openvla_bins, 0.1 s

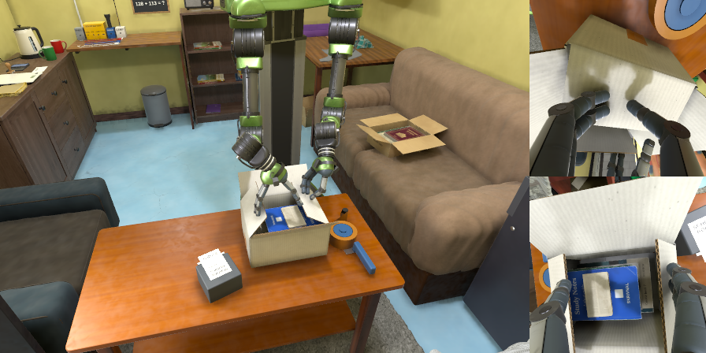R 48 102 1126, 16 94 30, -98 20 -10, 126, tips 0 -75 146, 12 74 147, -12 78 145. L 166 62 1230, -41 87 29, 46 47 -76, 23, tips 0 21 145, 12 -19 147, -12 -18 146. Base. Camera 956, -2 -82 -58

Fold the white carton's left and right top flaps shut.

132 136 133 128 127 132 255 128 128 128 128 128 128 128 127 129 127 130 128 128 128 128 51 128 128 128 128 128 128 128 128 128 128 128 128
